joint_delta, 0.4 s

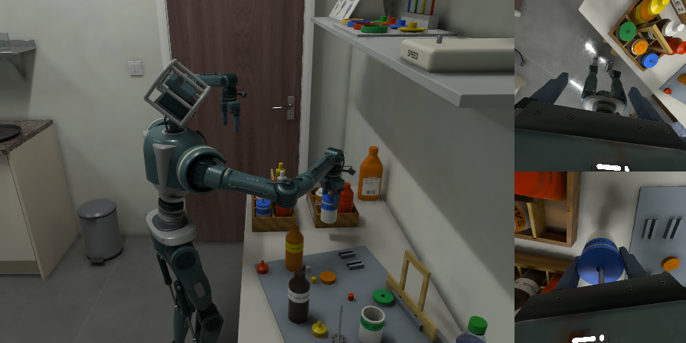R joints 74 47 -63 71 75 -101 24, 552 -356 173, -1 0 -100, -6 -100 0, 66. L joints 135 36 -96 108 131 -98 74, 334 114 416, 0 0 -100, 0 -100 0, 110. Torso joints 497. Base. Camera -451 -1493 982, 45 79 -41, 87 -50 -1

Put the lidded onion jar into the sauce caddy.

R555334462340477518429496 L499501499502499502500500 T501 B500500500
